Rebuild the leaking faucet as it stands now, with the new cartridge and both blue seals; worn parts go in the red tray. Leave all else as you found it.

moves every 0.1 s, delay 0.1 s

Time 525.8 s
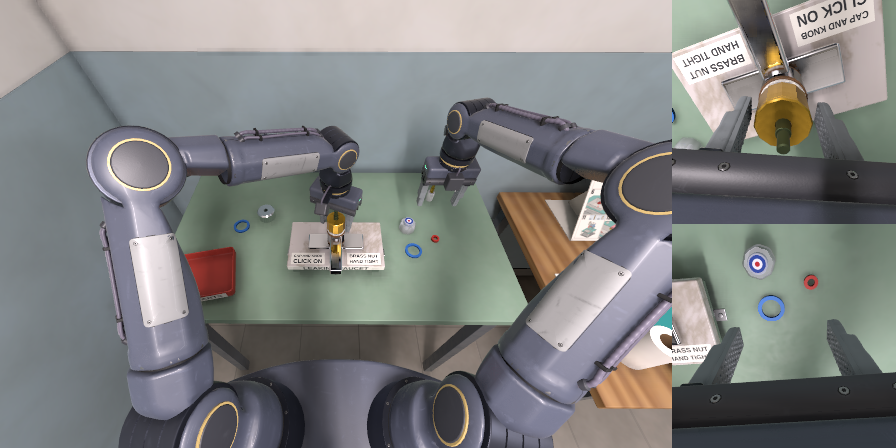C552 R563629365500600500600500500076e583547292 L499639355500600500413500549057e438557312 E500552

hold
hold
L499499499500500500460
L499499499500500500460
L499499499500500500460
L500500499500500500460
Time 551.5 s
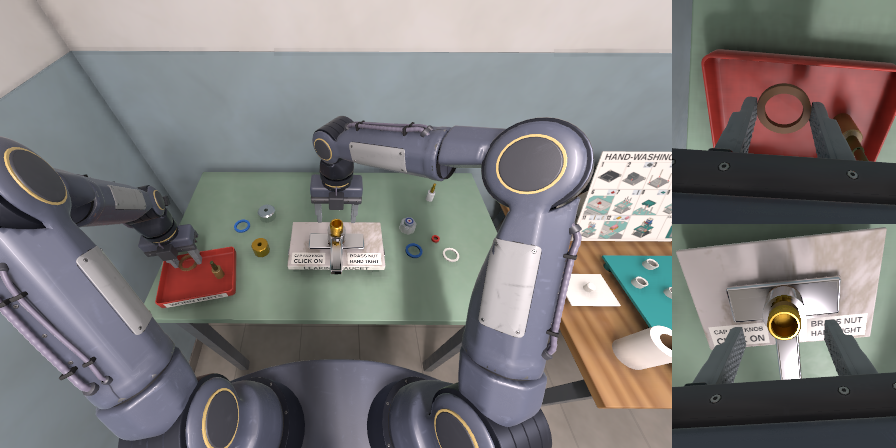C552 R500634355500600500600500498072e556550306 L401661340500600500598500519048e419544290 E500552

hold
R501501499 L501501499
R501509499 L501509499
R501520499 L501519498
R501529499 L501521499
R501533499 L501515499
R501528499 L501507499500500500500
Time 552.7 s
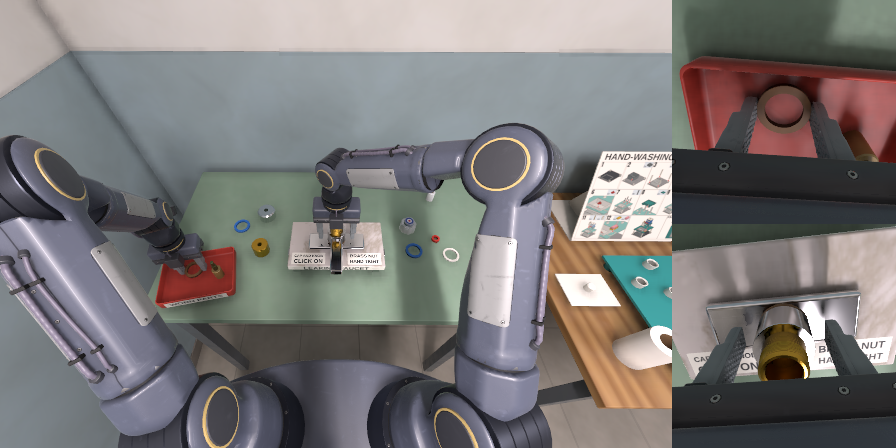C552 R500651355500600500600500498072e553555311 L401670340500600500598500519048e418549295 E500552

R501499499500500500460 L500499499500500500524
R501499499500500500460
R501499499500500500460
hold
R501499499500500500460
R501499499500500500460
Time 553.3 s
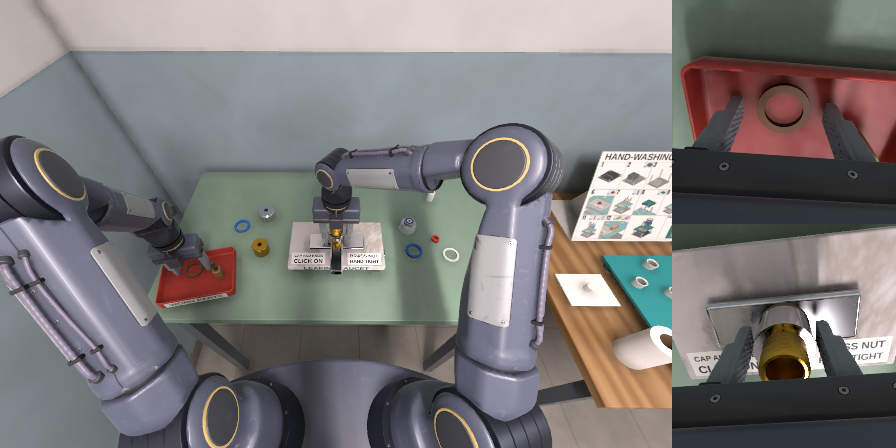C552 R500651355500600500600500498049e553555311 L401670340500600500598500519072e418549295 E500552

R501498499500500500490 L501498499
R501491499500500500490 L501491499
R500481499500500500490 L501483499
R500473499e506493494 L501473499
R501469499e507493493 L500466499
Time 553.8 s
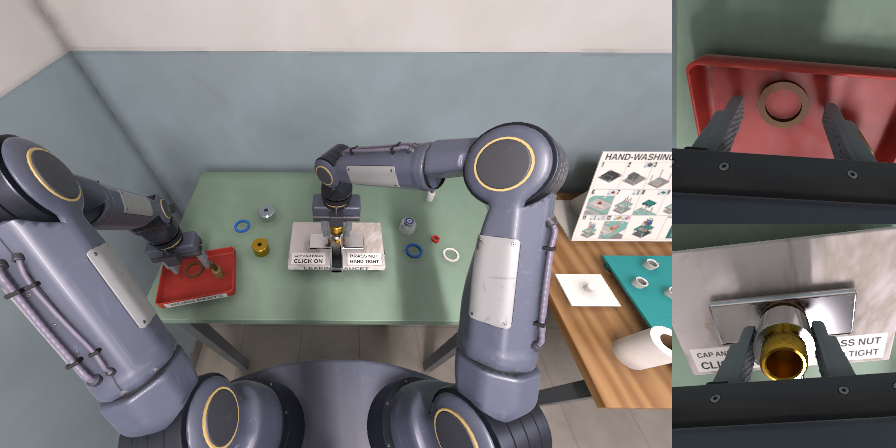C552 R500648355500600500600500498048e554553310 L401667339500600500598500519072e418547293 E500552

R501468499 L500464499
R501469499 L502467499
R507475498501500500500 L512473501500502500500
R516485496503500500500 L525481503500503500500
R531495493504500500500 L539483505500504500500
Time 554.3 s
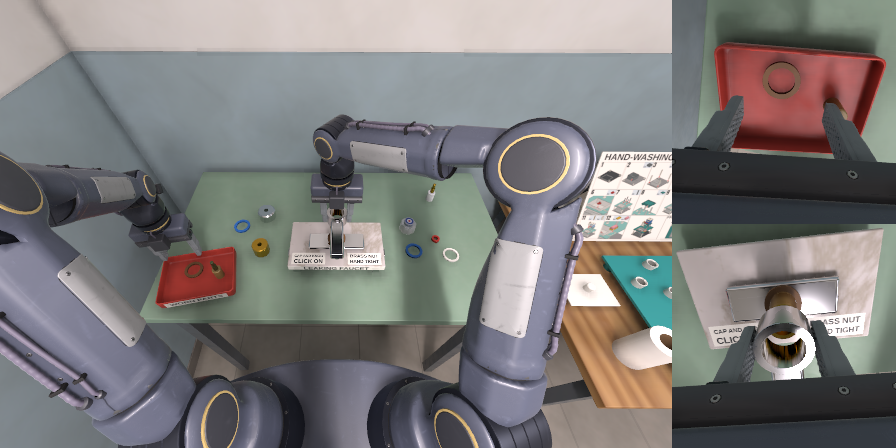C552 R501632355500600501600500498048e557549305 L403650340500600500598500518072e421540283 E500552

R544503490503500500500 L548483506500504500500
R550509488503500500500 L551482507
R550514488503500500500 L551483507500502500500
R550517488502500500500 L552485507500503500500
R549519488502500500500 L552486507
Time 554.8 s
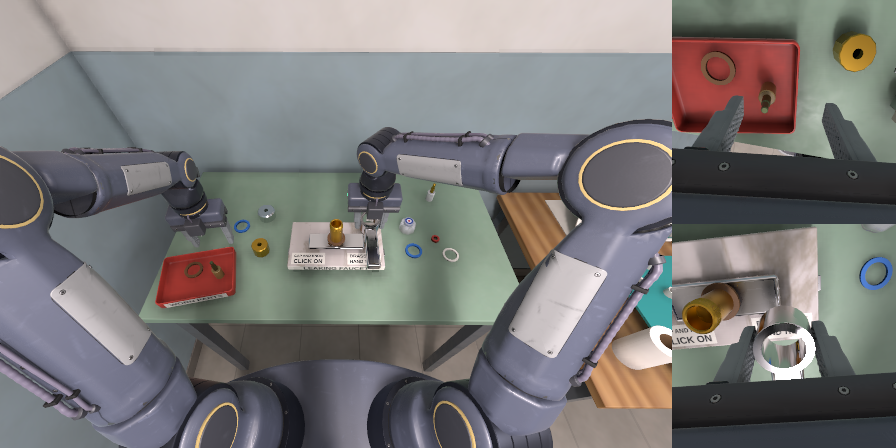C552 R523635350500600508600500498048e570543293 L427641344500600500599500513072e427536279 E500552

R548521488502500500500 L552486507500502500500
R547523488502500500500 L552487507500502500500
R545524489502500500500e518502489 L552489507500502499500
R544526489502500500500 L552491507500502499500
R542529490503501499500 L553492507500503500500
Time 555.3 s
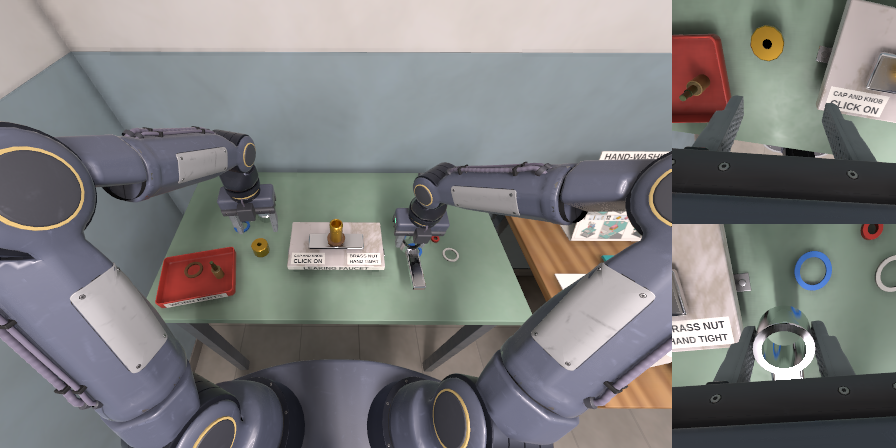C552 R548647344500599512600500499048e580541283 L455634348500600500600500509072e436536283 E500552

R539532490503501499500 L553493508500503500500
R530534492503500500500 L552496507500502499500
R521533494503500500500 L552500507500502499500
R510523497 L549507507500503500500
R503514498 L546513506500504500500
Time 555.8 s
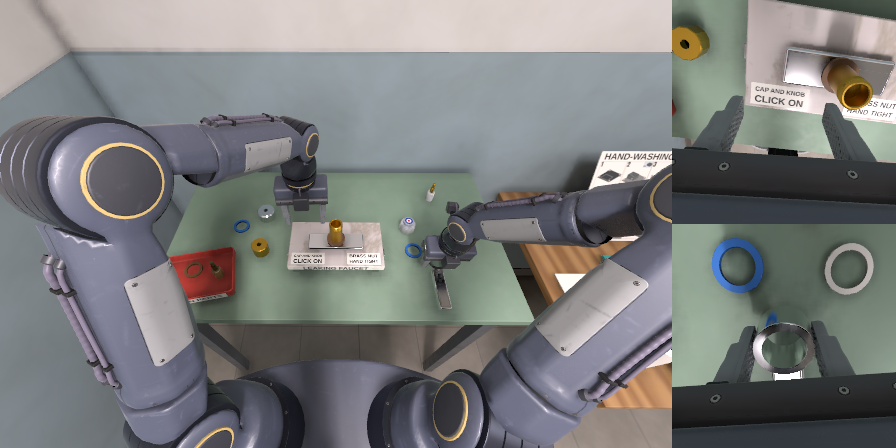C552 R567667340500598518600500498048e586546287 L486632353500600500600500503072e453540292 E500552

L534521504501504499500
R499500499 L520528502501503499500
L508533500
L502535500
L499529500
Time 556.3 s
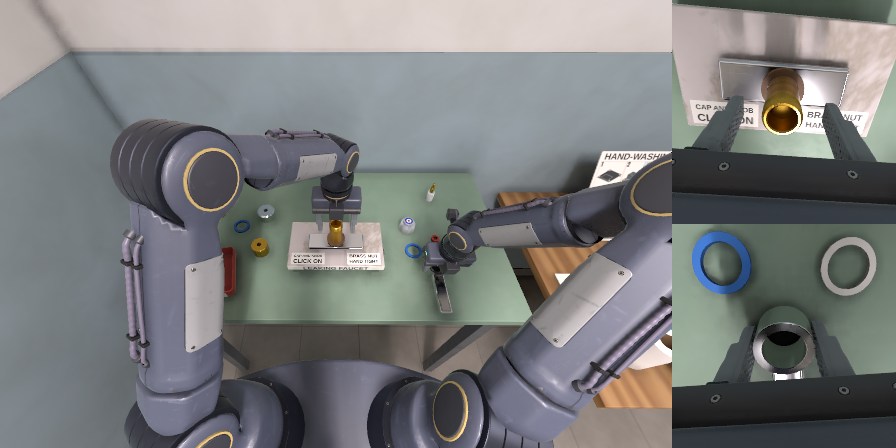C552 R568669340500598518600500498048e586547289 L500644355500600500600500498072e461545299 E500552

L498519499
L498509499
L499502499
hold
hold
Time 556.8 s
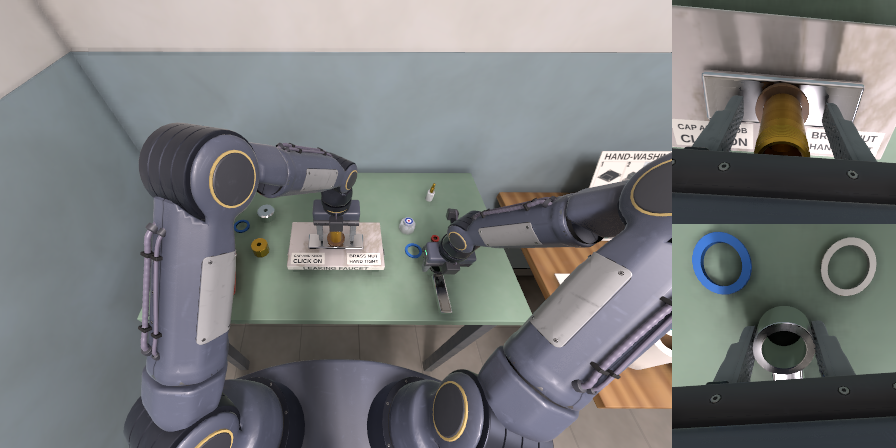C552 R568669340500598518600500498048e586547288 L500654355500600500600500499072e463548303 E500552

hold
hold
R498499500501500500500 L498500499
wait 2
R499499499 L499499499
hold
R499500499500500500524 L499499499500500500460
L499499499500500500460
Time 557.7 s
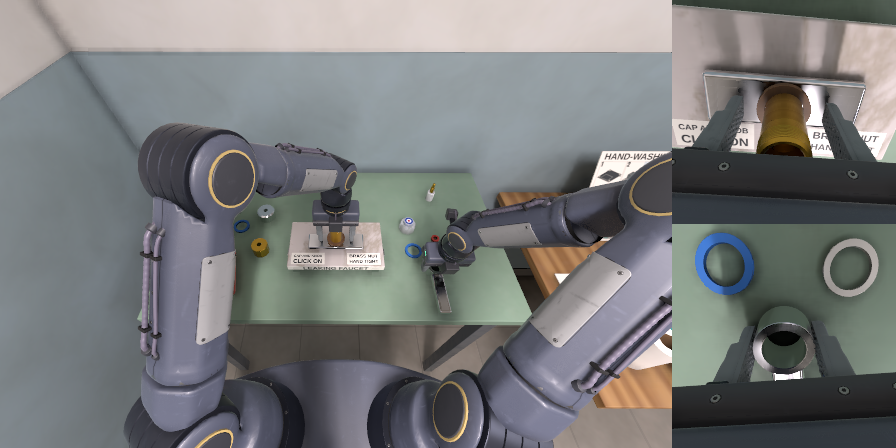C552 R567669340500598518600500498048e585547289 L499654355500600500600500498072e463548303 E500552

L499499499500500500460
hold
L499500499500500500460
L500500499500500500460
L499500499500500500490
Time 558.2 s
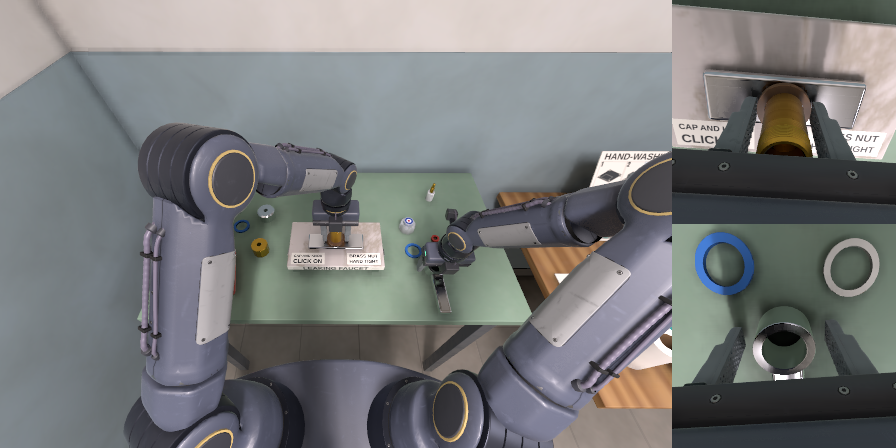C552 R567669340500598518600500498072e585547289 L499654355500600500600500498048e463548303 E500552

L499500499500500500490
R500498499 L499499499500500500490
R499492499 L499493499
R499485499 L499486499
R499477499 L499479499
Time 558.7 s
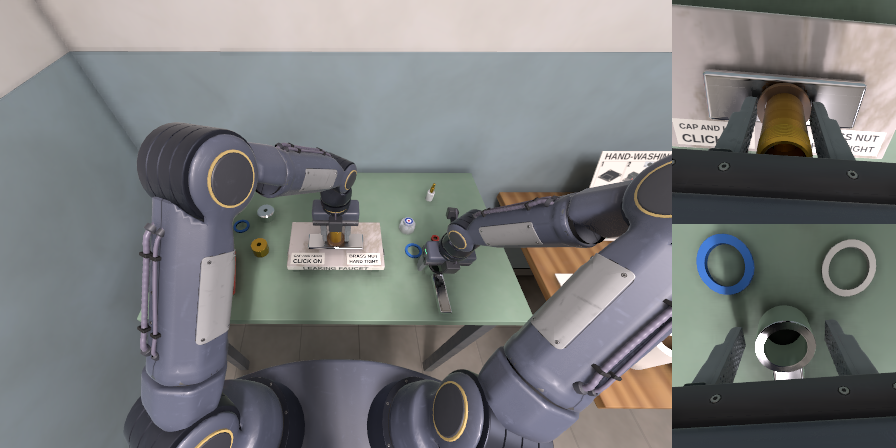C552 R567666340500598518600500498072e585545286 L499653354500600499600500499048e463548302 E500552

R499471499 L500474499
R495475504498500500500 L500474499
R490484512494499500500 L500470499
R481496524492499500500 L499470499
R474505534491499500500 L499473499
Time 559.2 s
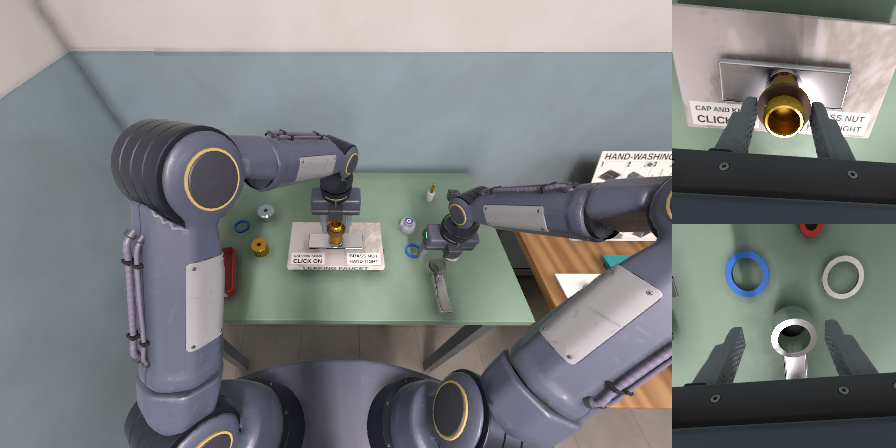C552 R564656344500599513600500499072e585543282 L499642354500600500600500499048e461545298 E500552

R475511531491499500500e494526545 L499475499
R484512519493500500500e496523534 L498476499
R492508508496500500500 L489481495500499500500
L476496491500497500500
L462500488500496500500
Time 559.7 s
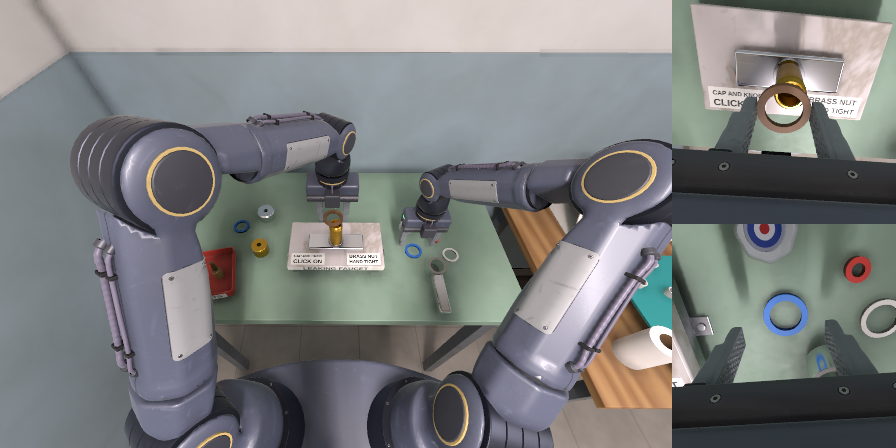C552 R555662355500600500600500500072e583554300 L496631354500600500600500500048e457541294 E500552

L453498485500496500500
L449496483500497500500
L450497483499498501500
L448499483499498501500
L450501484500498500500
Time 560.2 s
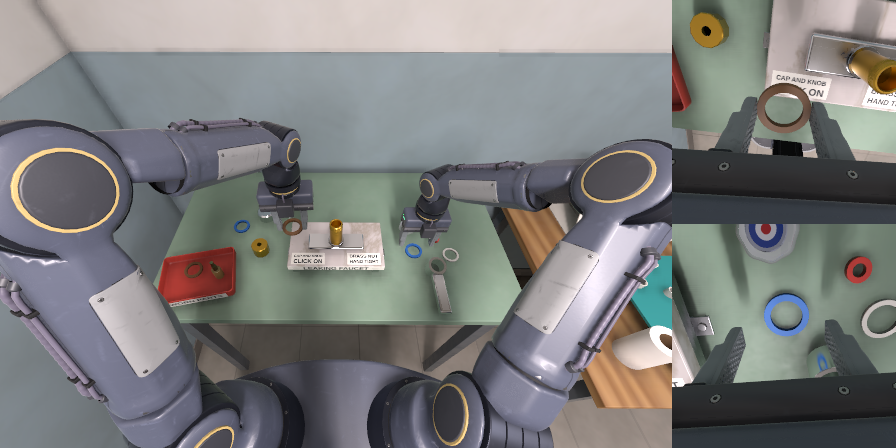C552 R556661355500600500600500500072e583554300 L471630346500600500600500505048e443535284 E500552

L450502484500498500500
L449503483500497501500
L451504484
L451506484500498500500
L451509484500498500500
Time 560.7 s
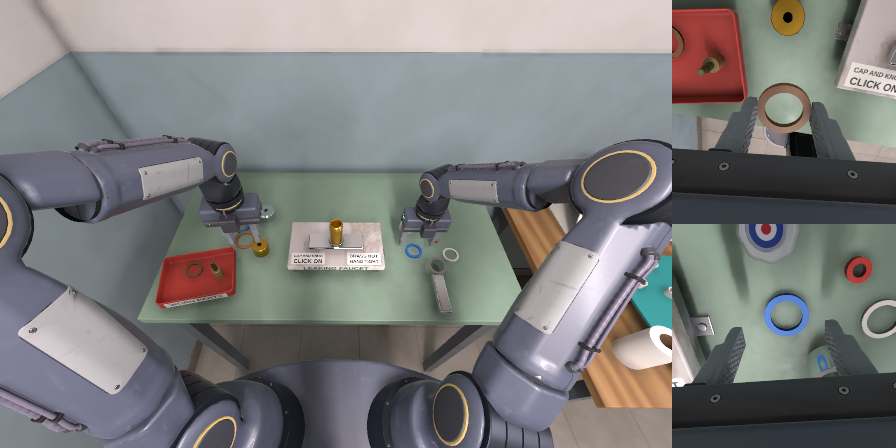C552 R556661356500600500600500500072e583554300 L444632338500600500600500510048e430533272 E500552

L451511484500498500500
L453514484500498501500
L453517484500497501500
L455522486500497500500
L458528486500497500500
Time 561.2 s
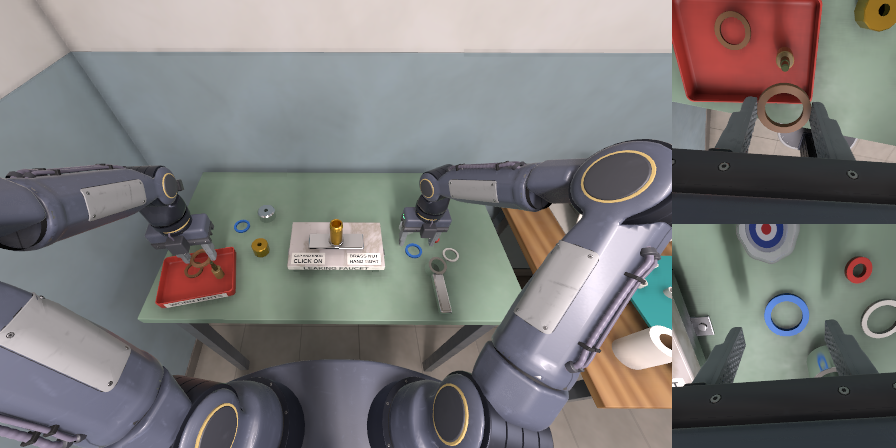C552 R556661356500600500600500500072e583554300 L415642329501600500599499515048e423534268 E500552

L467535489500497501500
L474539491500498501500
L484535494500498500500
L493526497
L498514498
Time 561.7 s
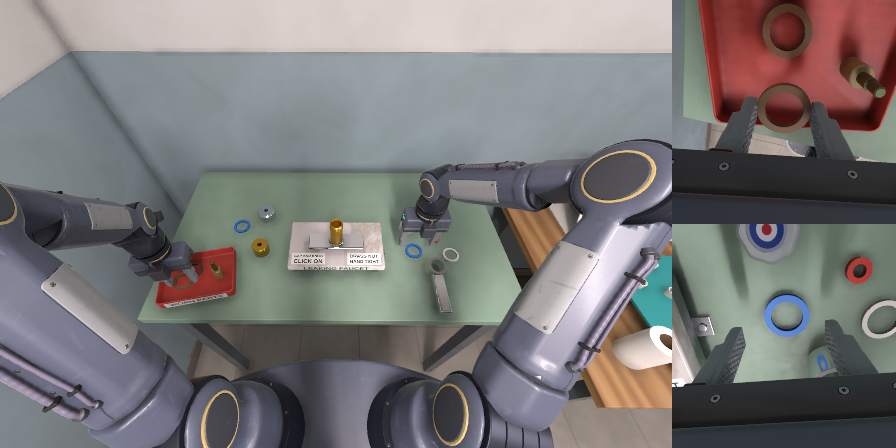C552 R556661356500600500600500500072e583554300 L403660325500600500598500519048e419539280 E500552

hold
hold
hold
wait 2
R501499500 L501499500
hold
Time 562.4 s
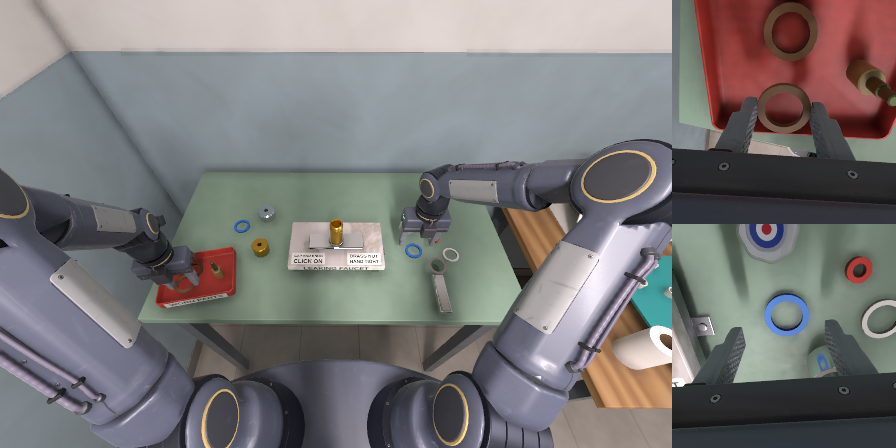C552 R556661356500600500600500500072e583554300 L403661325500600500598500519048e419540281 E500552

L501499500
hold
hold
R501511499 L500511499
R502523499 L500521499
R502525499 L501521499
